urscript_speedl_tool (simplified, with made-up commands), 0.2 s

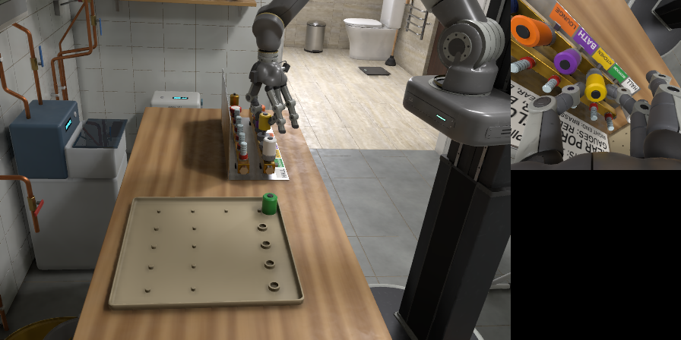R 63 543 1371, 3 100 -2, 72 -3 -69, 30, tips 0 -28 176, 30 95 177, 0 25 177, -30 95 176. Base. Camera 677, 3 47 88, 100 -6 0

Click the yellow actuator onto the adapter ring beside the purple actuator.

speedl(in_tool([-0.007, -0.004, 0.026, 0.03, -0.02, 0.00]), a=5)
rq_move(229)
set_thumb([0.000, 0.000, 0.000])
set_index([0.000, 0.000, 0.000])
set_middle([0.000, 0.000, 0.000])
set_ring([0.000, 0.000, 0.000])
set_base([0.000, 0.000, 0.00])
